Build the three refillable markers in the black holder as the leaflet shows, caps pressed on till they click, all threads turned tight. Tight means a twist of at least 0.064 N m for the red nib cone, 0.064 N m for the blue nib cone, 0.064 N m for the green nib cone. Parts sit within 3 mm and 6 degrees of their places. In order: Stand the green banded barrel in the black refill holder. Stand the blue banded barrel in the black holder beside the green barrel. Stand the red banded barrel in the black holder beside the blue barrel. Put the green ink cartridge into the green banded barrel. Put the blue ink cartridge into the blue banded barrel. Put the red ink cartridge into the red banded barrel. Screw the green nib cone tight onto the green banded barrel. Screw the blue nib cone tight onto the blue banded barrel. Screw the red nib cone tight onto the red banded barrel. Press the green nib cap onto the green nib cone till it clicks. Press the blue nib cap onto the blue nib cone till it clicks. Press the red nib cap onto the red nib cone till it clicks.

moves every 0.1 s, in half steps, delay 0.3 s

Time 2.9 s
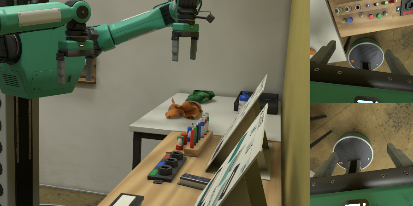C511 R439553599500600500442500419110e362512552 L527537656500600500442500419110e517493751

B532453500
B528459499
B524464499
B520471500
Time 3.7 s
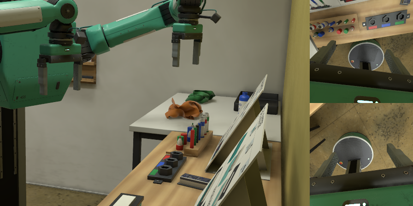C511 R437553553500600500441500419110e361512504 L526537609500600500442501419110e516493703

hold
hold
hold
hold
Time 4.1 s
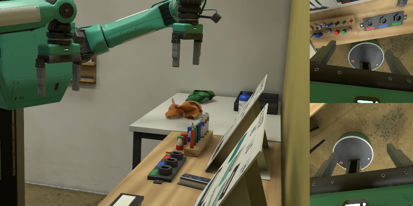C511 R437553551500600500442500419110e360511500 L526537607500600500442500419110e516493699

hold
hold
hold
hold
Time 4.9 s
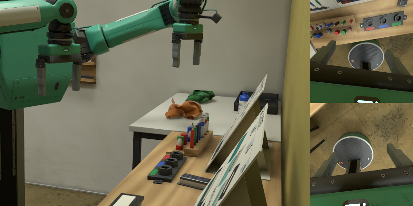C511 R437553550500600500441500419110e360512500 L526537607500600500441500419110e516493699

L530526578500510500464
L532530586500510500500e498526576
L534530588500510500500e494524576
L534530588500510500500e492528574
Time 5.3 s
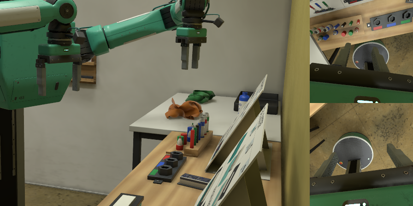C511 R437553550500600500441500419110e360512500 L530541618500600500437500422036e517497708

L534532586500510500500
L532534586500510500500
L532536586500510500500
L532536584500512500500
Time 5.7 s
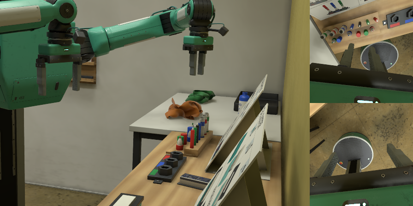C511 R437553550500600500441500419110e360512500 L538548638500600500431500427033e515503726

L532540582500512500500e480528556
L532544580500512500500e478526554
L530546578500516500500e478530550
L528552574502518500500e480528542
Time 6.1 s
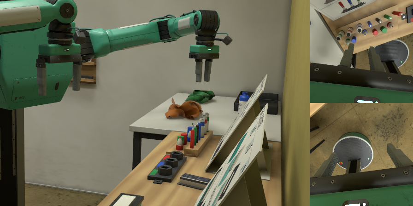C511 R437553550500600500441500419110e360512500 L545557657500600499425500434033e512511741

L524558560502518498500
L516558546500518498500
L508544526500514500500
L502528510500510500500
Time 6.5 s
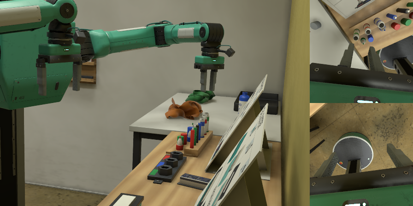C511 R437553551500600500441500419110e360512500 L552568674500600500418500443033e506517753

L498512502500506500500
hold
hold
hold
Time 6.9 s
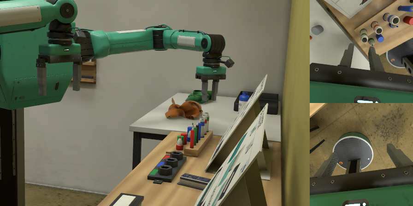C511 R438553551500600500441500419110e360512500 L554577679500600500412500452033e504521757

hold
L496496500
L496494500
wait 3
L496504498
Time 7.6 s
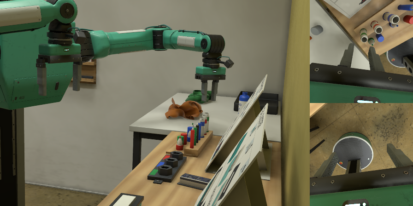C511 R438553551500600500441500419110e360512500 L554577679500600500412500452033e504522757

L496512496
L494526494500500498500
L492538494
L494546496
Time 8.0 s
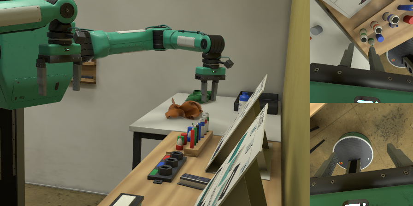C511 R437553551500600500441500419110e360512500 L554578678500600500412500452033e504522757

L496548496
L496546496
L498540498e508502488
L498528500
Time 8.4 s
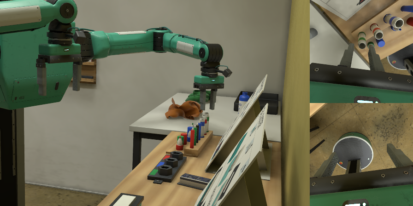C511 R437553550500600500441500419110e360512500 L553587677500600500412500452033e504524757

L498516500
hold
L498500502502500500482
hold
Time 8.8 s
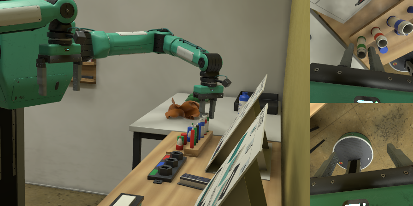C511 R438553550500600500441500419110e360511500 L553595677500600500412500452033e505525756

hold
hold
hold
L498498500500500498494
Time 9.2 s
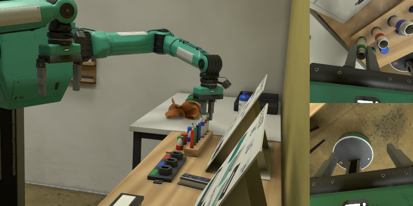C511 R437553550500600500441500419110e360511500 L553596677500600501412501452019e505525756

L498496500
L498484500
L498468500
L496442498
L496418498
L496404498500496500500
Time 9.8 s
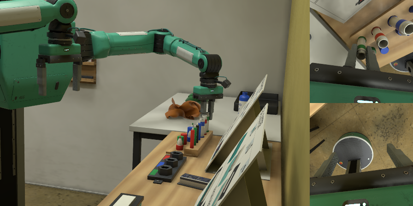C511 R438553550500600500441500419110e360511500 L553595677501600501412501452019e505525756

L494400492500492502500e504474490
L484416466500484502500e514466472
L474440440500476500500
L466470418502474500500
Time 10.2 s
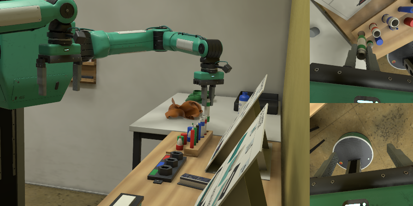C511 R437553551500600500441500419110e360511500 L553579677501600500413501451019e504522757

L462494406500476500500
L462508402500476500500
L460510402500478500500e532482420
L460510402500478500500e528480418
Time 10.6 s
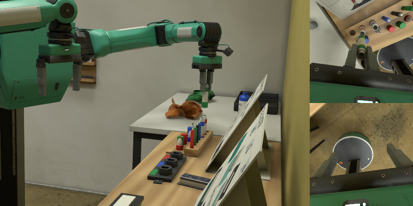C511 R437553550500600500441500419110e360512500 L548566665501600501422501438019e509516749

L460508402498478500500e526486414
L462508402498478500500e522488414
L462508404500478498500e518486408
L462508404500480498500
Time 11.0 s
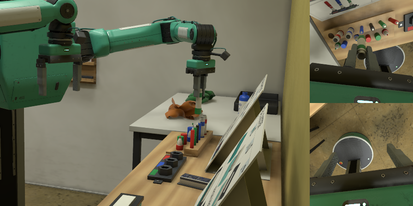C511 R438553550500600500441500419110e360512500 L540568643501600501434501425019e516512732

L462508404498482500500
L462510404498484500500
L462510404498484500500e500496402
L462512404498484500500e494494400
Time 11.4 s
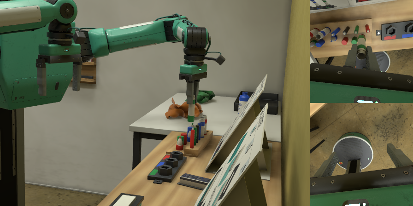C511 R437553550500600500441500419110e360512500 L531571618501600501448502414019e520509707

L462512404500484498500
L462516404500482498500
L464518404498480500500
L464524406498478500500
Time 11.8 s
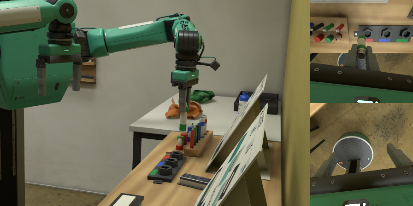C511 R437553550500600500441500419110e360512500 L524573599500600501458501409019e520508691

L466526410498476498500e472518406
L468534418498470498500e468516410
L472538432498468498500
L484536460498472500500
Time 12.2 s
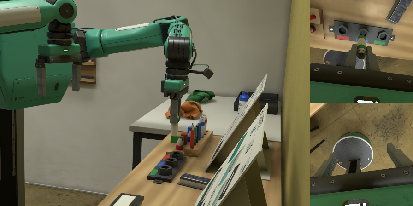C511 R437553550500600500441500419110e360512500 L517578577500600501472501404019e516511669

L494528484498478500500
L500514498498488500500
hold
hold
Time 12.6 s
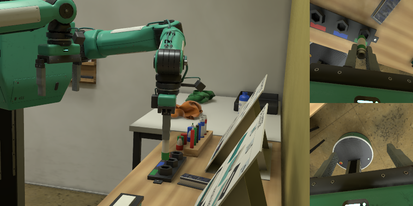C511 R437553550500600500441500419110e360512500 L511586562501600501494501400019e511515654

hold
hold
hold
L500498506
hold
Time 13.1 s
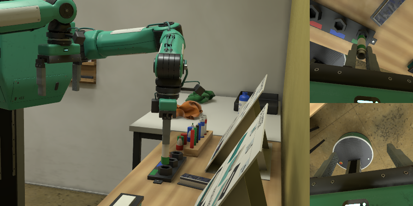C511 R437553550500600500441500419110e360512500 L511588561501600500500500400019e511516653

L500498504
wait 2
L500502500
L502506498502500500500
L502508496
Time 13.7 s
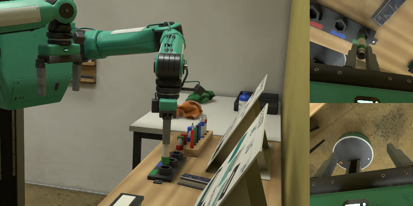C511 R437553550500600500441500419110e360512500 L511588562501600500500500400019e511516654

L500510496
L500518500
L500526502
L500524504
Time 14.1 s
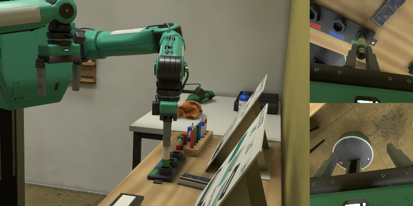C511 R437553550500600500441500419110e360512500 L511590560500600502499502400019e510517652

L500516502
L500508502
hold
hold
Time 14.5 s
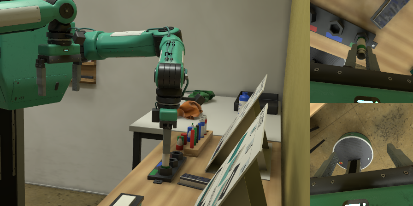C511 R437553550500600500441500419110e360512500 L511595560500600501500501400019e510520651

hold
L498498504500500500512
hold
hold
hold
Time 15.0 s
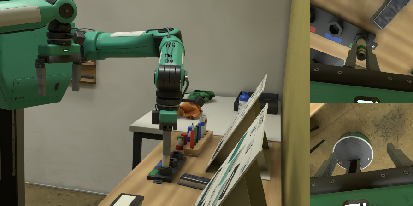C511 R437553550500600500441500419110e360512500 L511596560501600501500501400019e510521651

L500490502
L500478502
L500462504500502500500e496478496
L500442506500506500500
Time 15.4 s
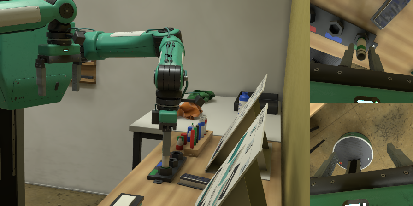C511 R437553550500600500441500419110e360512500 L511596560501600502500502400031e510521651

L506440524500514500500
L518460554500522500500
L530480580500526502500
L536492594500528502500e534496584
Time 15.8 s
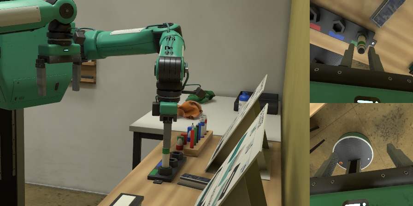C511 R437553550500600500441500419110e360512500 L511588561501600502498502400031e510516652

L536498598500528500500e530494588
L534498598500528500500e526500592
L534498598500530500500e520500590
L534498598500530502500
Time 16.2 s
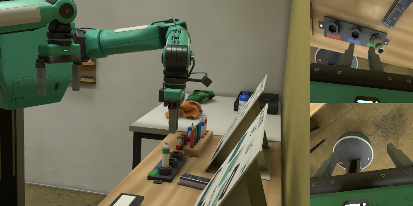C511 R437553550500600500441500419110e360512500 L517583576500600501479501402031e516513668

L536498598500528502500
L536498596502524500500
L534498596502522500500e500502588
L534498596500520500500e496502586
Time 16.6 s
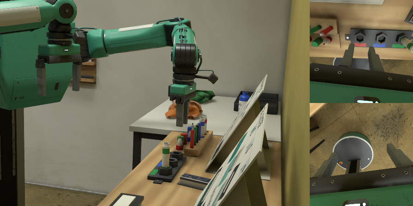C511 R437553550500600500441500419110e360512500 L525582597501600501457501410031e521513689

L534498598500518500500e492506588
L536500598500518500500
L536500596502522500500
L534502596502524502500
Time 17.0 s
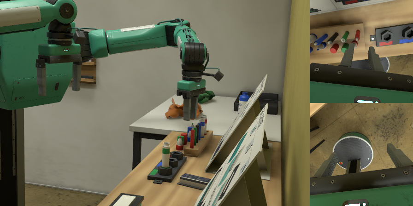C511 R437553550500600500441500419110e360512500 L533582618501600501442501418031e521514710

L532502592500526502500e480514572
L530504586500530500500e478510566
L524504566500534498500e482508548
L514508542500534500500
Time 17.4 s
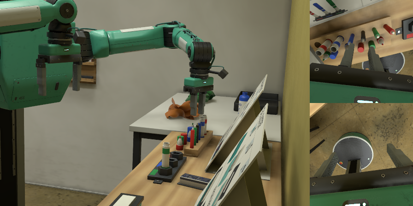C511 R437553550500600500441500419110e360512500 L541583640501600501430501429031e517517729

L506506522502524500500
L502502508502510500500
hold
hold
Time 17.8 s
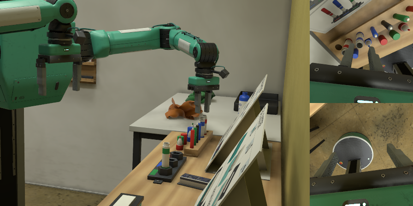C511 R437553551500600500441500419110e360512500 L546584655500600500414500449031e513519741

hold
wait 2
L496496498
hold
L496498498
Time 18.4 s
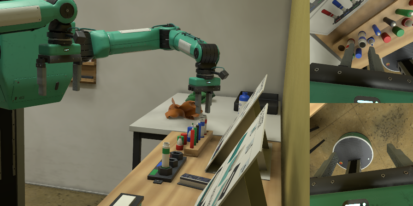C511 R437553550500600500441500419110e360512500 L546585656500600501412501452031e513519742

hold
hold
L498504500
L498510500
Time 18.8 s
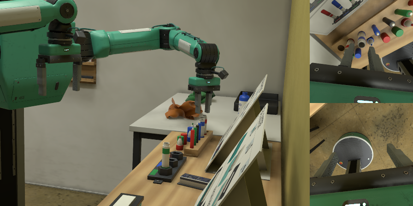C511 R437553550500600500441500419110e360512500 L546585655500600501412501452031e513519742

L498522500498500500500
L500532500
L500536500
L498534500
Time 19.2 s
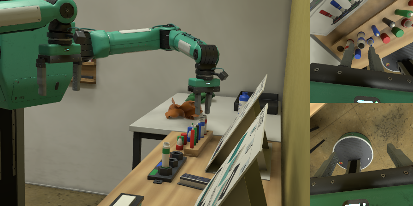C511 R437553550500600500441500419110e360512500 L546586655500600501412501452031e513520741

L498524500
L498516502
hold
hold
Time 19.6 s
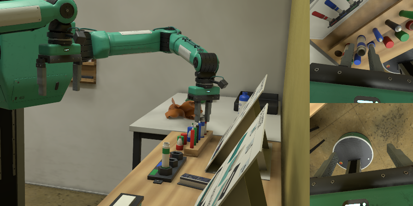C511 R437553550500600500441500419110e360512500 L546595655500600500412500452031e514523741

L498496500500500500483
hold
hold
L498498500
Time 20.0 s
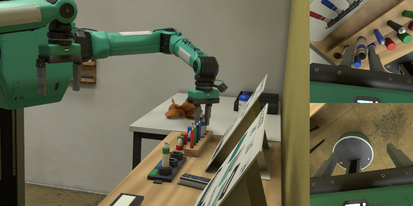C511 R437553550500600500441500419110e360512500 L546596655500600500412500452031e514523741

hold
L498498500500500498494
L498496500
L498486500
L498472500e500488498
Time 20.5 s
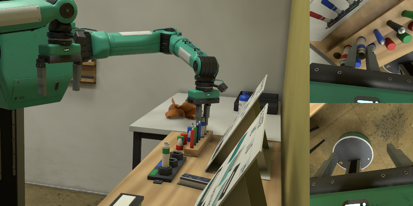C511 R437553550500600500441500419110e360512500 L546596655500600500412500452019e514523741

L498448500e498478500
L496424500e498476498
L494410494e498476498
L492406486e502470486
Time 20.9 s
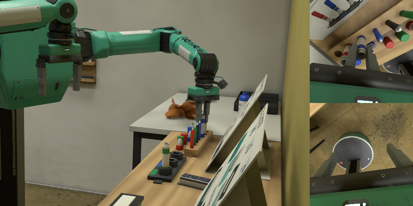C511 R438553550500600500441500419110e360512500 L546592655501600500412501452019e513522741

L482422460e510468466
L470444436e518470444
L464474418e522478430
L462496410e522484422
